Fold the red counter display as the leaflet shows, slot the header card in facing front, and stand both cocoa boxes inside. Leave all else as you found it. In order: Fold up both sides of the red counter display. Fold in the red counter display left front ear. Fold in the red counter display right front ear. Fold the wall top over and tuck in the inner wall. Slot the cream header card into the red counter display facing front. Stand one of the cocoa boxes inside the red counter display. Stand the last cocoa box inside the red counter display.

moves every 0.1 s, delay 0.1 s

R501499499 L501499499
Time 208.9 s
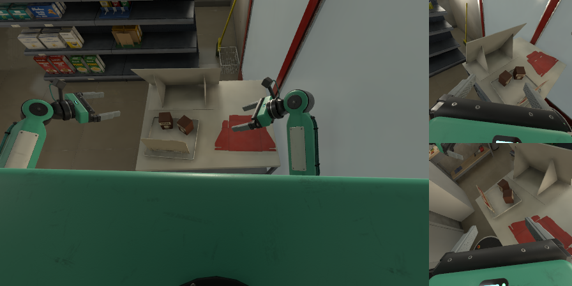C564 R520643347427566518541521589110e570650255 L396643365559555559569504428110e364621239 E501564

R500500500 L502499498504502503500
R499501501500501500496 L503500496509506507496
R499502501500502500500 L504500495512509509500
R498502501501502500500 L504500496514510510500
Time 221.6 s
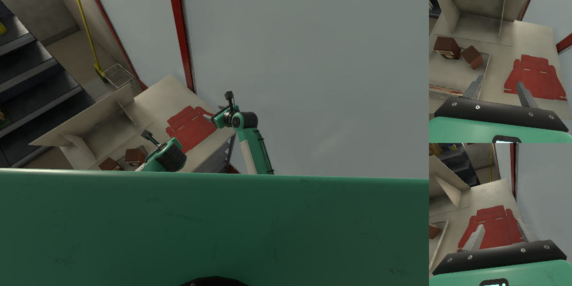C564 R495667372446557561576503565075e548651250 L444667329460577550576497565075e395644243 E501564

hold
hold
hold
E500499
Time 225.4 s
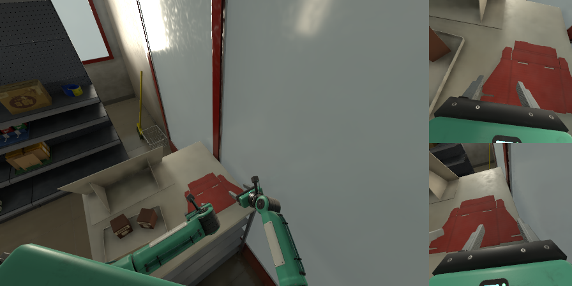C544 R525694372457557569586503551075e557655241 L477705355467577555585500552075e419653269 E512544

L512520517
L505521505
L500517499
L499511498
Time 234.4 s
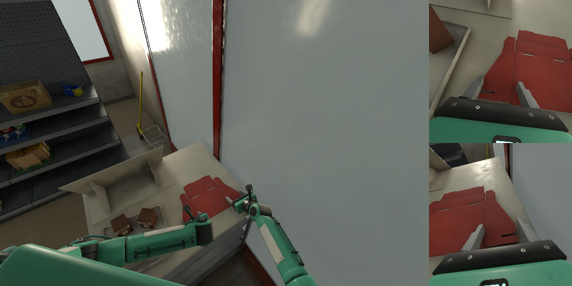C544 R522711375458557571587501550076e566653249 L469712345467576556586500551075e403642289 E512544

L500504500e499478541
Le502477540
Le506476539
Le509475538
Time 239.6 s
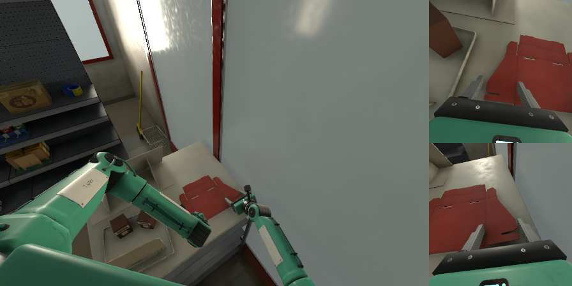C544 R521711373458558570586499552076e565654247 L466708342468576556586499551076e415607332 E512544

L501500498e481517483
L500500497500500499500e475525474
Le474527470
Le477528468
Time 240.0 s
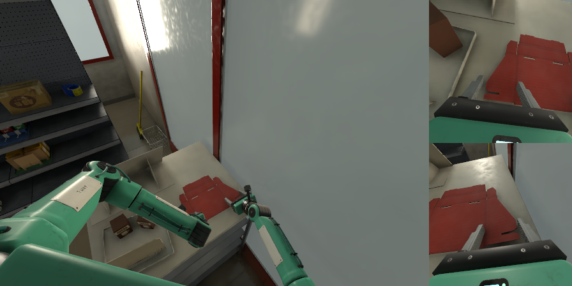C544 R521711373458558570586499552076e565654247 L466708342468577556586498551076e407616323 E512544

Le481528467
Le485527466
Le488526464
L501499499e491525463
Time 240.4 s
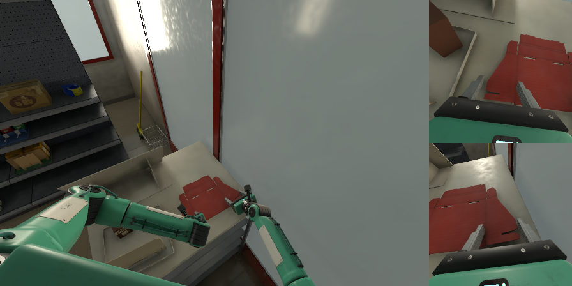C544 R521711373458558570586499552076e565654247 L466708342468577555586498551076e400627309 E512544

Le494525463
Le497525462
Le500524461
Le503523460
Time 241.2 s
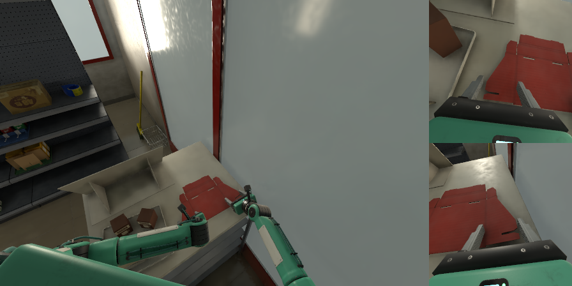C544 R521711373458558570586499552076e565654247 L466708342468577556586498551076e401646276 E512544

Le519518457
L501499499e523516457
Le518510470
hold
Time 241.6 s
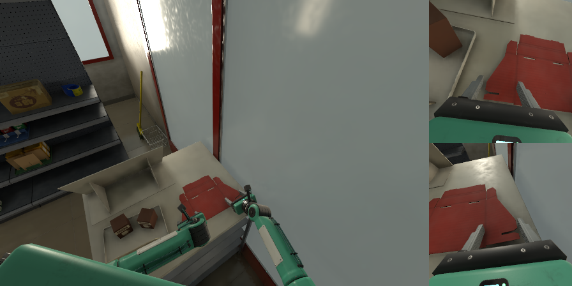C544 R521711373458558570586499552076e565654248 L466708342469577555586498551076e408652259 E512544

hold
hold
R498502500500501500500 L500506499502500498500
R497504500500501501500 L500513498503500496500
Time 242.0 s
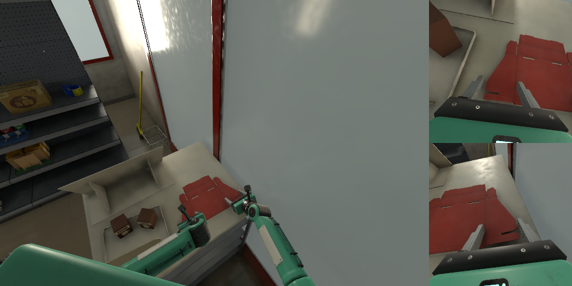C544 R521711373458558570586499552076e565654248 L466708343469577556586498551076e408652258 E512544

R497506498 L500514497503500496500
R498507497 L501509499
L503505501
L506505503
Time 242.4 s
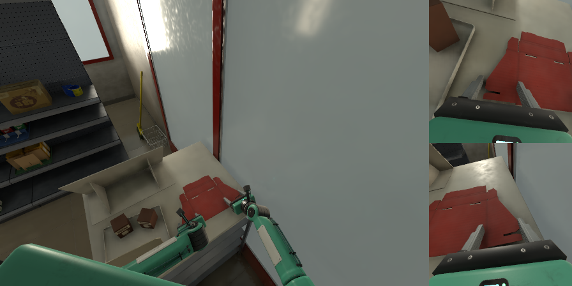C544 R519712374458556571586501551077e564654250 L466712343471576559586494551077e408652258 E512544

L510505505499500499500
L513504507
L511504506
L507504504501501497500
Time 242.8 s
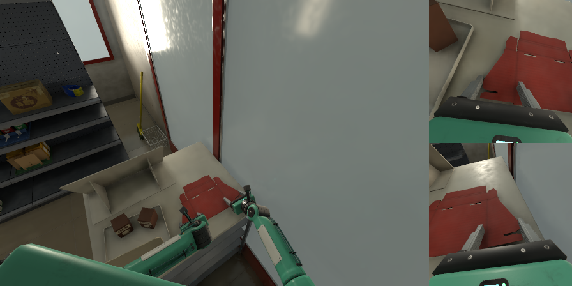C544 R520712375458556571586501550077e565654250 L469713344469576557586496552079e412653261 E512544

hold
hold
L506503504498501500500
L506501504496501504500
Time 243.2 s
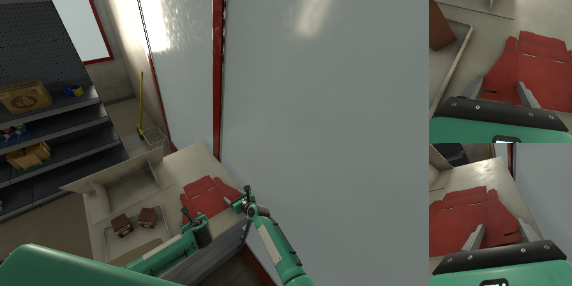C544 R520712375458556571586500550078e565654250 L469713345468576557586498552079e413653261 E512544

L506501504495501507500
L506500503494501509500
L506499503492501511500
L507498504490500514500
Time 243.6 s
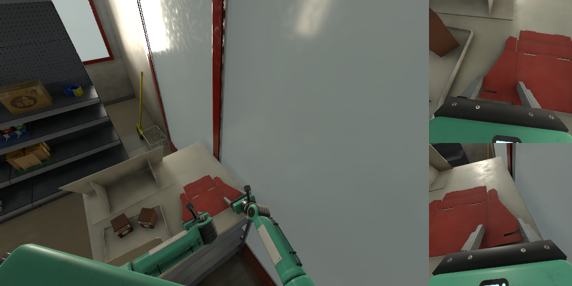C544 R520712375458556571586500550078e565654250 L469711345458575551585513551079e417654265 E512544

L507497504489500516500
L508497505489501516500
L508497505490501516500
L508498505491500514500
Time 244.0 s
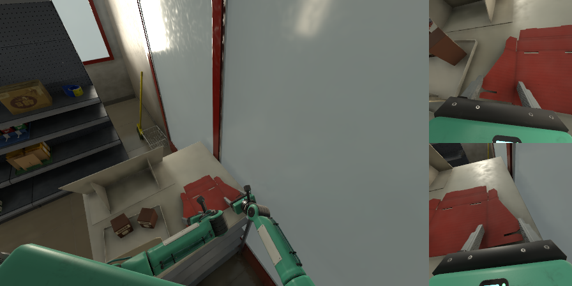C544 R520712375458556571586500550078e565654250 L471708346439569539578542547078e427654273 E512544

L504501502496500504500
L498505498502501494500
L494507496506502488500
L492507494506501487500
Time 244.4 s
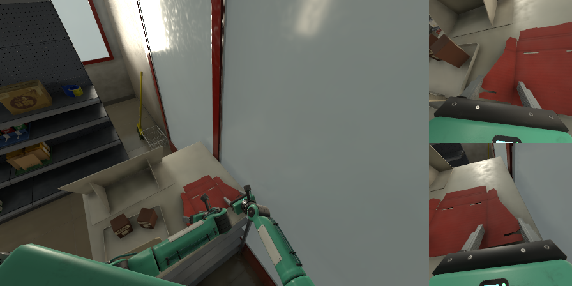C544 R520712374458556571586501550077e564654249 L470708345444571543581534549078e425654271 E512544

L490508493506501486500
L489509493507501486500
L491508494507500488500
R499507497 L494506496505500490500
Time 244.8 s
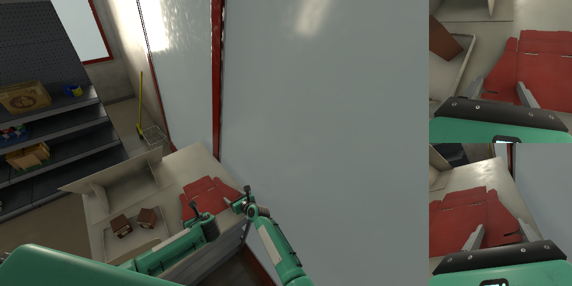C544 R519712374458556571586501551077e564654249 L467711343458575551585514551077e415653263 E512544

L497505498504500492500
L499505499504500493500
R501505497 L502505501503500495500
R501504497 L504505503501500497500
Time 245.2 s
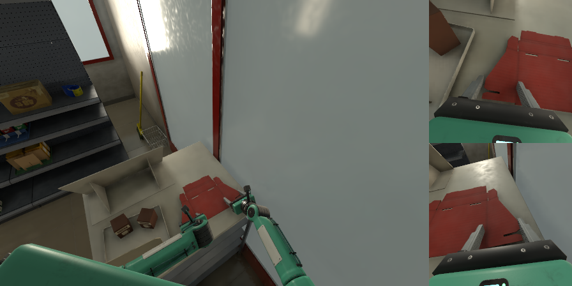C544 R520712374458556571586501551077e565654249 L467712343466576556586501551076e411653260 E512544

R501503498 L504504502
hold
hold
hold
R498495497
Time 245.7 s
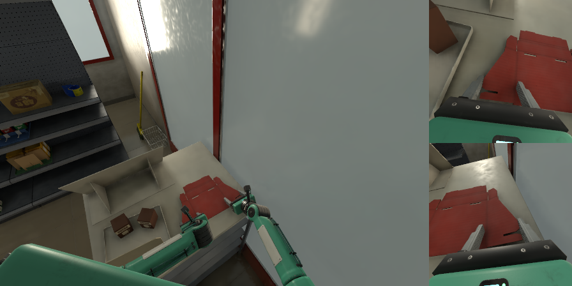C544 R520712374458557571586501551076e565654249 L468712344467576556586499551075e411653261 E512544

R495486495499500498494
R492479495500500499500
R491479494500499500483e494502491 L501503500
R490482493500498500500e500502494
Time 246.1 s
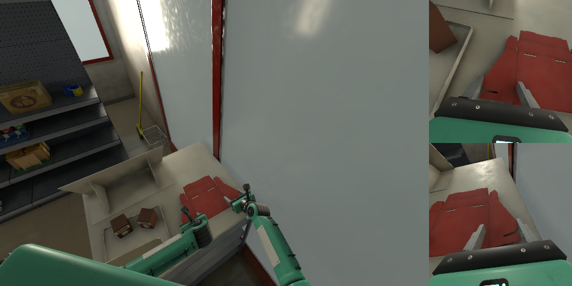C544 R519705373459557571586499550063e561655245 L468712343467576556586499551076e411653260 E512544

R487486491499496500485
R486488490500493500500
R484491488500490500485
R481494487500490500500
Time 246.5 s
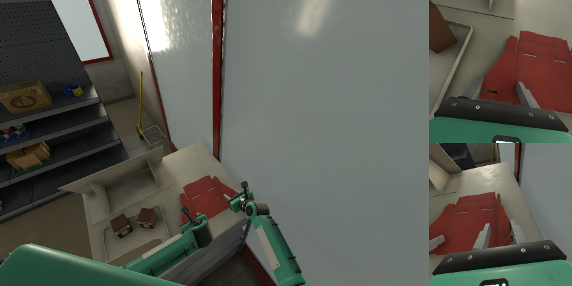C544 R513699369453558567582499558030e564655243 L468712344467576556586499551076e411653260 E512544

R480498486500490501500
R478502486500490501500
R479506486500490500500
R482509488500492500500
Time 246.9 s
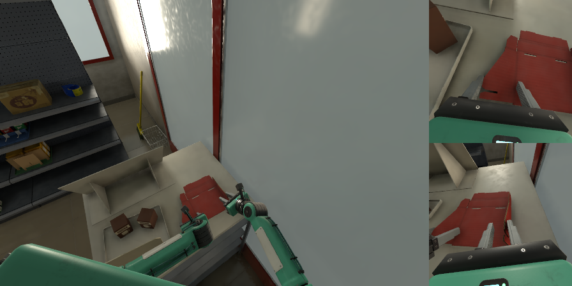C544 R506700364445558561574499567030e566655244 L468712344467576556586499551076e411653260 E512544

R487509491500494500500
R498502498499500500500
R507496505499506500497
R517500515500512501500
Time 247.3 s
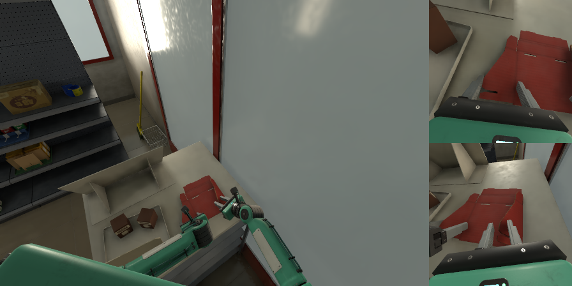C544 R503701362444558559572499569028e565655244 L468712344467576556586499551076e411653260 E512544

R522508523501515500490e485499504
R519519524501515498500e479498509
R511528521502513496495e475498511
R504522513502508497497
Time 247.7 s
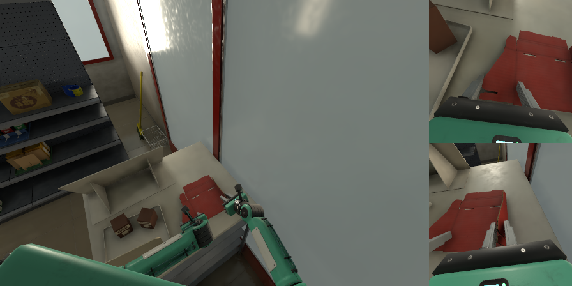C544 R510707371456558569584498555014e557654246 L468712344467576556586499551076e411653261 E512544

R501513504
R501506500
R500502499500500500485 L501502500
L503494501
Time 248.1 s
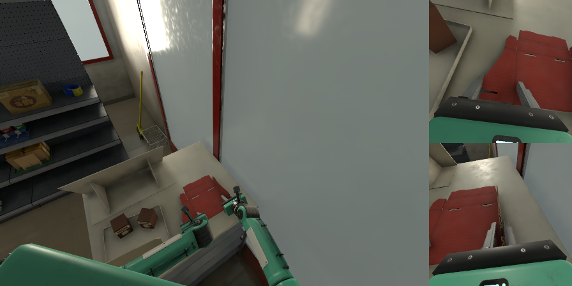C544 R510711373461558572586495551005e556654248 L468712344467576556586499551076e411653261 E512544

R500502499 L505486503499500501494
L507479504
L509478504500500499487
L511481504500502499500
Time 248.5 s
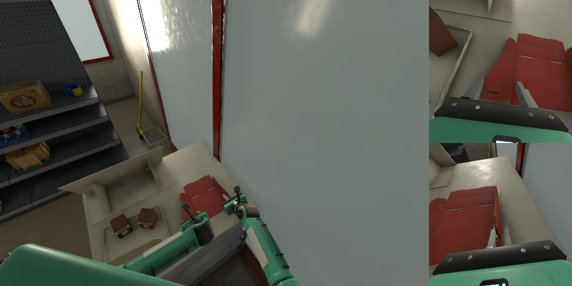C544 R511711373461557572586495551003e556654247 L469707344466576555586501551063e412653262 E512544

L514484506500505499484
L516486507500507500500
L518490508500509500485
L521493510500510499500e506500509
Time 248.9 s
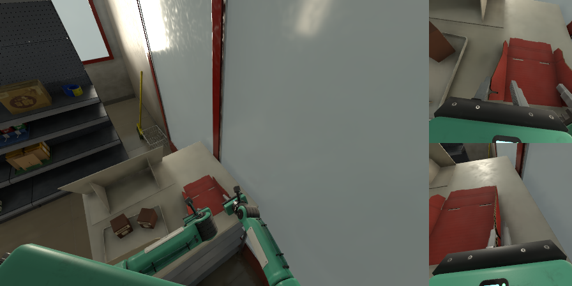C544 R511711373461558572586495551003e556654247 L474700347470576557589501546035e413653265 E512544

L522497511500510499500
L523501512501510499500
L523506512501510500500
L519509509500509500500
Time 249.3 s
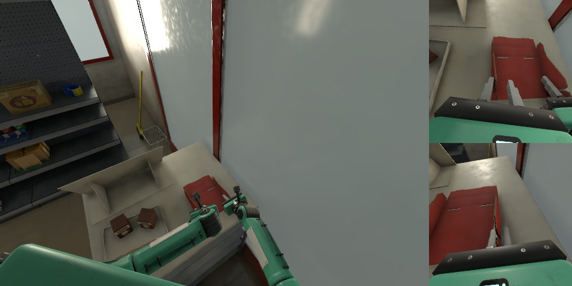C544 R510711373461558572586495551003e555654247 L483700351479576561595500533030e416653269 E512544

L513506507500505500493
L502486506500497499500
L493465506500489499491
L490464510500486495500
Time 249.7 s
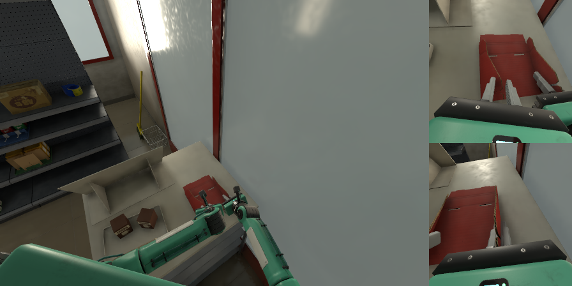C544 R510711373461558572586495551003e555654247 L487698355480577561595500531017e419653272 E512544

L492477514499485491494
L495490517498485488500
L498495518498485487497
L500498518499486487500
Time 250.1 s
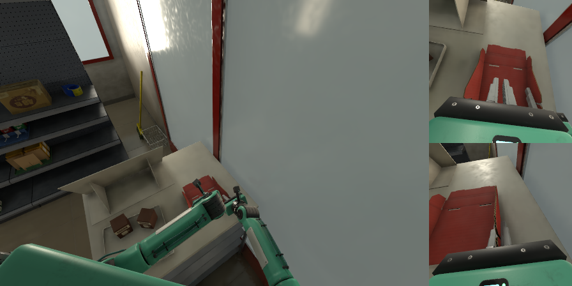C544 R510711373461558572586495551003e556654247 L484690361478581555586489550005e424653274 E512544

L501498518499486486495
L502499519499486486500
L503501521498486486500
L509505525495487487500
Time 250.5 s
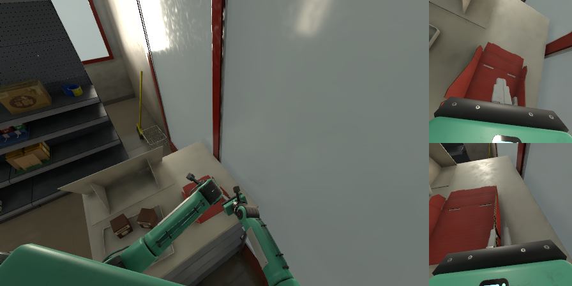C544 R510711373461558572586495551003e555654247 L485690369484586549570474567000e430653276 E512544

L514508531491488488500
L519510535489489489500
L520510536489489489500
L521510536489488488500
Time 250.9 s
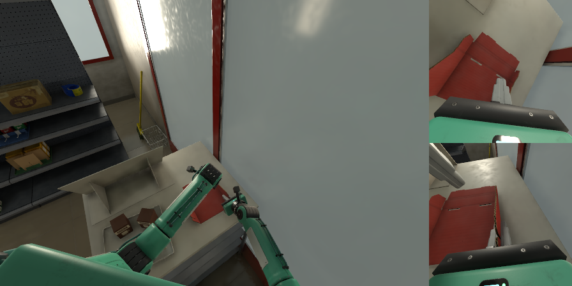C544 R510711372461558572586495551003e555654247 L491694382492593536552473581000e443649289 E512544

L520510537489488488500
L520510537489489489500
L519509534490489489500
L512505521494493493500
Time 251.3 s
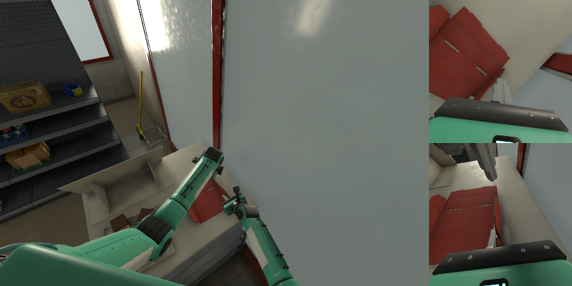C544 R510711372461558572586495551003e555654246 L499699398503598519534481592000e456637306 E512544

L504501507
hold
hold
L499500499500500500500
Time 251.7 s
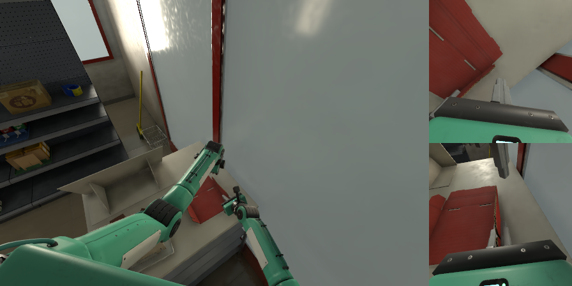C544 R510711372461558572586495551003e555654246 L501700401507598516529483594000e458635309 E512544

hold
L501510499500498499500
L501529498500493499500
L494535495499490499500
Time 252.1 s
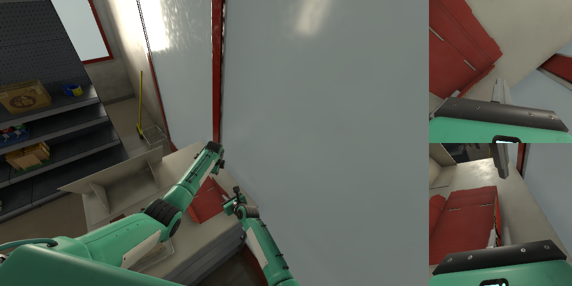C544 R510711372461558571586495551003e555654246 L501705401507598516525483595000e459634309 E512544

L482521492499490499500
L475507487500489498500e488516482
L477501481500485497500
L485500476499482497500
